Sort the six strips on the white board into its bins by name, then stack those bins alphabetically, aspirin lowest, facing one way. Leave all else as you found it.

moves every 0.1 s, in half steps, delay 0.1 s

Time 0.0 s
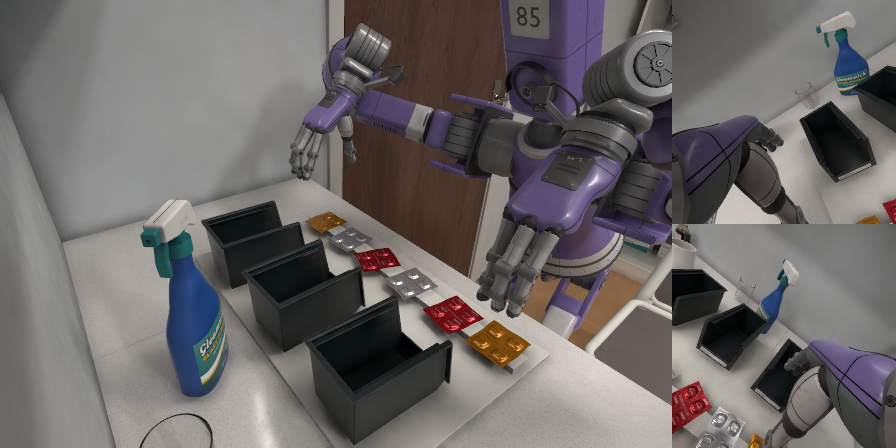C531 R496578431500600500424500434096t515488623i521606624m504606625r487607622e504566513 L550570339500600500576500566096t515512623i521394624m504394625r487393622e634558337

hold
R500496500 L500496500
R500484500e495500491 L502484501e488504497
R502470501e493492486 L502470501e482502496
R500462500e495480487 L500460500e481490498
R500452500499500502500e497472488 L500452500e480480502
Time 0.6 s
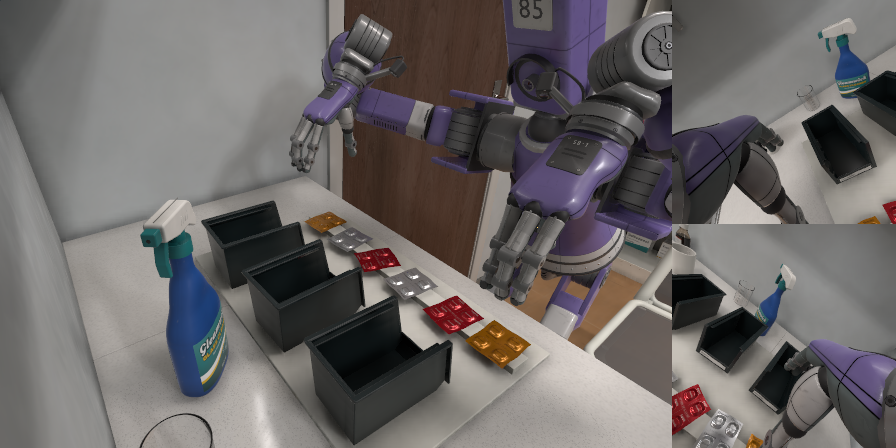C531 R497573431500600500424500435096t515488623i521606624m504606625r487607622e503565511 L551565339500600500576500565096t515512623i521394624m504394625r487393622e631558337

R502442501e498466484 L500442500499500502500e479472504
R502446501e498464488 L499446502e485470504
R500454500e501464494 L500454500e489468504
R500452500e502460494 L500452500e489464506
R500454500e502460494 L500454500e491464507
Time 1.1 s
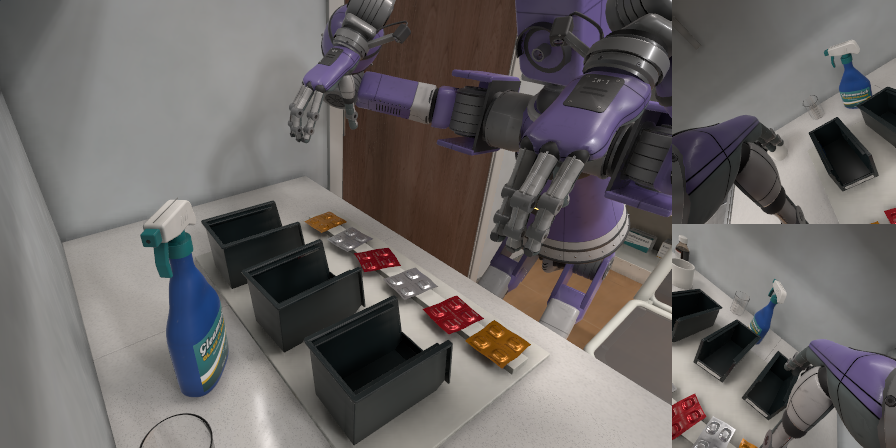C531 R497558432499600499425499434096t515488623i521606624m504606625r487607622e503556508 L551551339499600500576501566096t515512623i521394624m504394625r487393622e627550338

R500462500e503468497 L502462501e494472504
R500462500e503466499 L502462501e493470506
R500464500e504466502 L500462500e496468505
R500464500e504466500 L500464500e497470507
R500466500e504470500 L500468500e495474507
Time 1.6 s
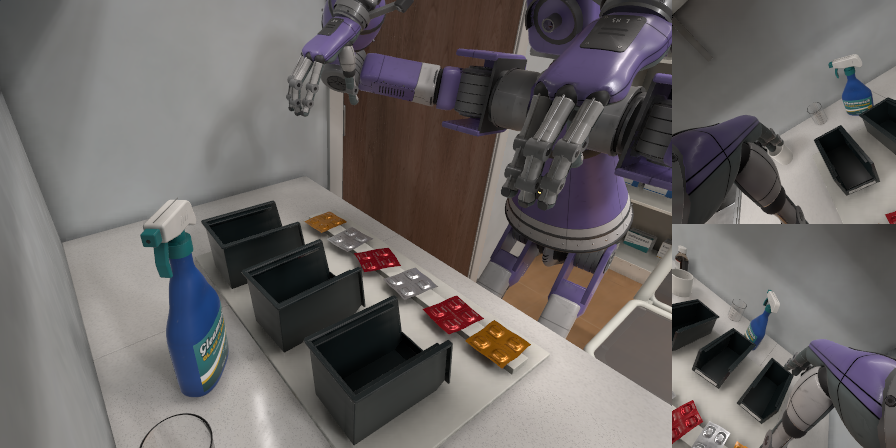C531 R497547432499600499425499434096t515488623i521606624m504606625r487607622e504544507 L551539339499600500576501565096t515512623i521394624m504394625r487393622e625540340

R500468500e504470500 L500470500e494476508
R498470499e507468503 L498470499e496476509
R498482499e508472508 L496482498e496482509
R499494497501500498500 L496496498501500498500e491498507
R499504497 L498506499e492508503
